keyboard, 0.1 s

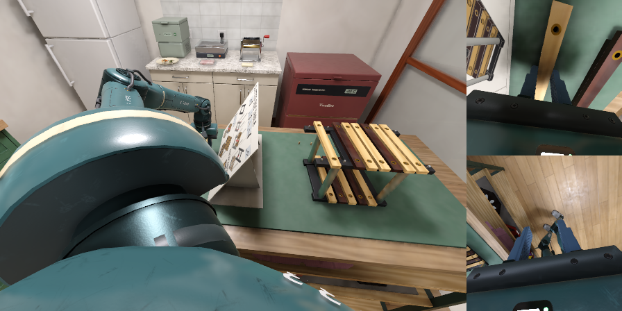R 513 245 -218, -1 100 0, -24 0 -97, 46. L -121 539 626, 0 100 0, -100 0 7, 23. Base. Head 57 43. Camera 566, 0 68 73, 100 0 0

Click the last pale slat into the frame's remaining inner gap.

L> d3 r16 s2 x23
